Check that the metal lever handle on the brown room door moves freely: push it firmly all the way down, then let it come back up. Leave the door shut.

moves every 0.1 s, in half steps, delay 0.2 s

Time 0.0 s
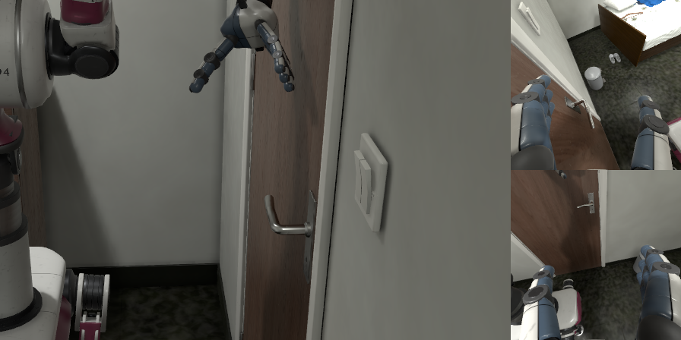C524 R354614526590545497497500400126t500425645i523574647m500574647r477574647e236580572 L498598551489556418408525530126t500576645i523426647m500426647r477426647e432535585

hold
L501514491493496499500e501512480
L500534474484490498500e503524460
L503552458476482499500e510526459
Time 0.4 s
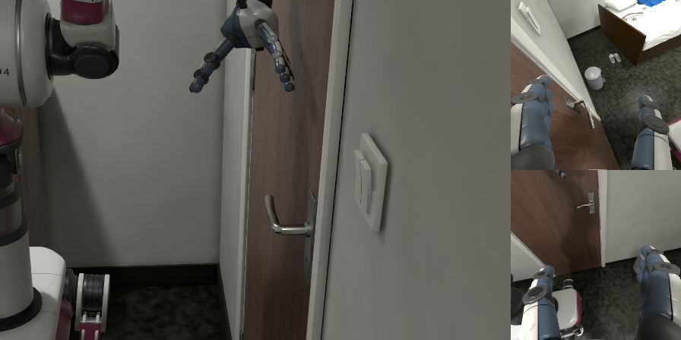C524 R354614526590545497497500400126t500425645i523574647m500574647r477574647e236580572 L498599550490555417408526528126t500576645i523426647m500426647r477426647e432536584

L501560450470476501500
L499560449470472506500
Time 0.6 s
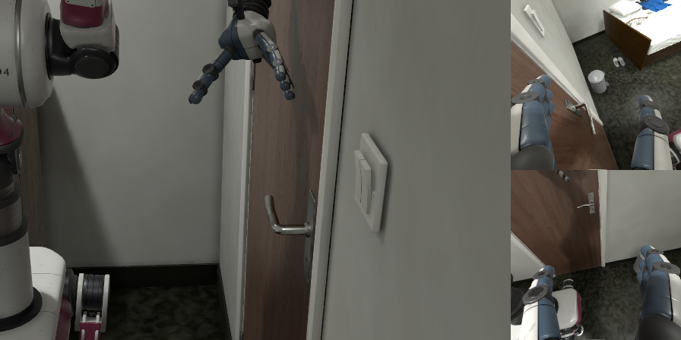C524 R354614526589545497497500400126t500425645i523574647m500574647r477574647e236580572 L498604546495548412406528521126t500576645i523426647m500426647r477426647e433539579

L496558448472470511500
L496554448475468519500
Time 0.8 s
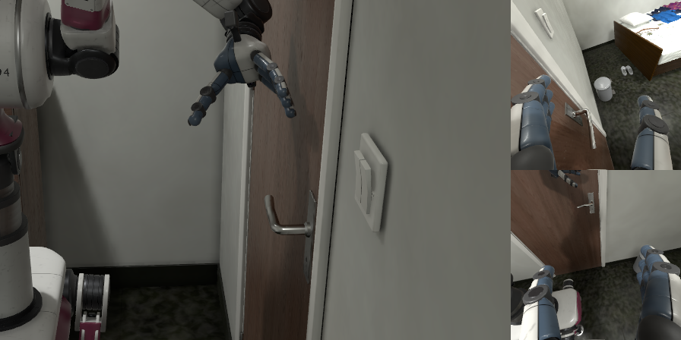C524 R354614526589545497497500400126t500425645i523574647m500574647r477574647e236580572 L499611540503538407404528508126t500576645i523426647m500426647r477426647e435541577

L494548448479464523500
L494540453484460530500
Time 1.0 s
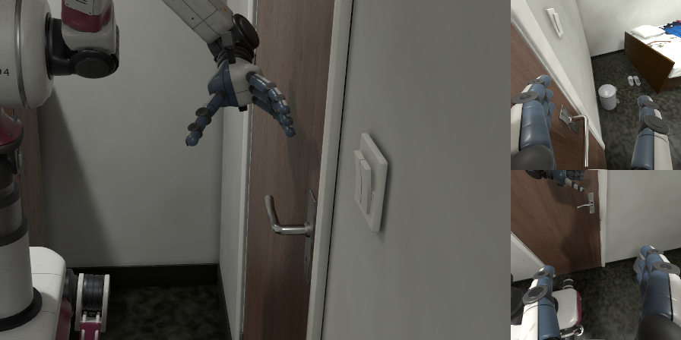C524 R354614526589545497497500400126t500425645i523574647m500574647r477574647e236580572 L498616534512529405403522494126t500576645i523426647m500426647r477426647e437543574

L492534458489458537500e464508484
L494526464494458539500
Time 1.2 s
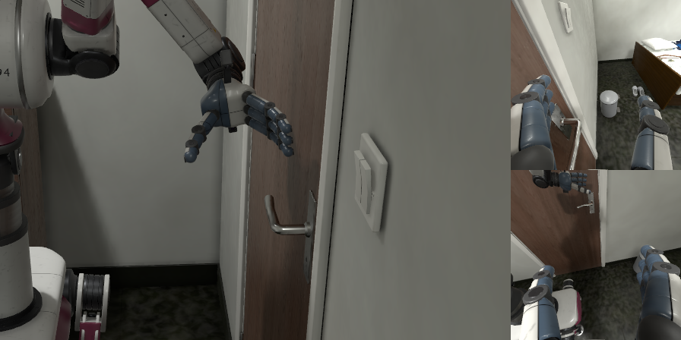C524 R354614526589545497497500400126t500425645i523574647m500574647r477574647e236580572 L498621529523525406403511479126t500576645i523426647m500426647r477426647e435545572

L496520469499458539500
L497512477503458540500e452474530
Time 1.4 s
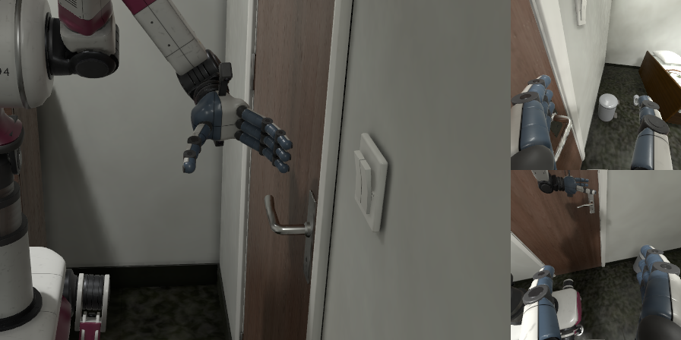C524 R354614526589545497497500400126t500425645i523574647m500574647r477574647e236579572 L498624525533527410407497465126t500576645i523426647m500426647r477426647e431545571

L498508484507458538500e454470540
L499504487510460537500e457474539
